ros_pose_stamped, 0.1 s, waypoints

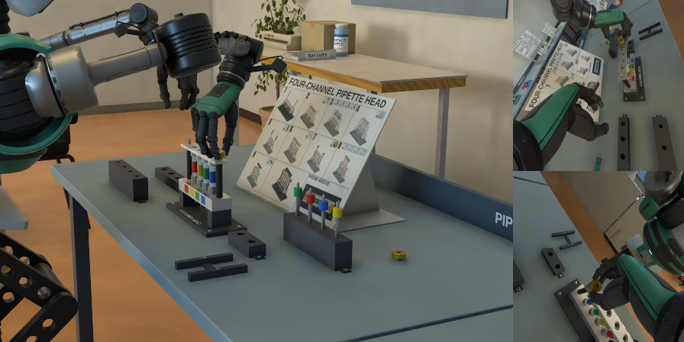R 467 -83 167, 1 1 -100, -89 -46 -1, 21, tips 15 29 124, 23 65 125, 6 65 124, -10 40 65, -21 39 59. L 490 219 217, 0 -1 -100, -49 87 -1, 33, tips 15 -23 125, 23 -71 125, 6 -71 126, -10 -40 66, -21 -39 60. Base. Camera -207 -1621 548, 43 87 -24, 90 -44 0
right_pose: {position: {x: 0.4670, y: -0.0829, z: 0.1673}, orientation: {x: -0.853, y: 0.522, z: 0.000, w: 0.007}}
right_gripper: {position: 0.0209}
right_thumb: {thumb_x: 0.0154, thumb_y: 0.0293, thumb_z: 0.1237}
right_index: {index_x: 0.0235, index_y: 0.0651, index_z: 0.1247}
right_middle: {middle_x: 0.0060, middle_y: 0.0653, middle_z: 0.1242}
right_ring: {ring_x: -0.0098, ring_y: 0.0403, ring_z: 0.0651}
right_little: {little_x: -0.0213, little_y: 0.0391, little_z: 0.0588}
left_pose: {position: {x: 0.4904, y: 0.2190, z: 0.2168}, orientation: {x: 0.255, y: -0.967, z: 0.004, w: 0.002}}
left_gripper: {position: 0.0334}
left_thumb: {thumb_x: 0.0149, thumb_y: -0.0227, thumb_z: 0.1247}
left_index: {index_x: 0.0233, index_y: -0.0709, index_z: 0.1254}
left_middle: {middle_x: 0.0060, middle_y: -0.0715, middle_z: 0.1259}
left_ring: {ring_x: -0.0096, ring_y: -0.0399, ring_z: 0.0657}
left_little: {little_x: -0.0211, little_y: -0.0394, little_z: 0.0597}
base: {forward: 0.0000, left: 0.0000, turn_left: 0.000}

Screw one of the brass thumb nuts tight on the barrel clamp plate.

right_pose: {position: {x: 0.4663, y: -0.0835, z: 0.1676}, orientation: {x: -0.752, y: 0.659, z: -0.001, w: 0.006}}
right_gripper: {position: 0.0175}
right_thumb: {thumb_x: 0.0154, thumb_y: 0.0343, thumb_z: 0.1227}
right_index: {index_x: 0.0239, index_y: 0.0639, index_z: 0.1250}
right_middle: {middle_x: 0.0066, middle_y: 0.0636, middle_z: 0.1249}
right_ring: {ring_x: -0.0098, ring_y: 0.0400, ring_z: 0.0666}
right_little: {little_x: -0.0208, little_y: 0.0387, little_z: 0.0592}
left_pose: {position: {x: 0.4904, y: 0.2181, z: 0.2172}, orientation: {x: 0.255, y: -0.967, z: 0.004, w: 0.002}}
left_gripper: {position: 0.0337}
left_thumb: {thumb_x: 0.0150, thumb_y: -0.0226, thumb_z: 0.1247}
left_index: {index_x: 0.0243, index_y: -0.0715, index_z: 0.1254}
left_middle: {middle_x: 0.0069, middle_y: -0.0717, middle_z: 0.1258}
left_ring: {ring_x: -0.0096, ring_y: -0.0398, ring_z: 0.0656}
left_little: {little_x: -0.0218, little_y: -0.0392, little_z: 0.0590}
base: {forward: -0.0003, left: 0.0000, turn_left: 0.000}
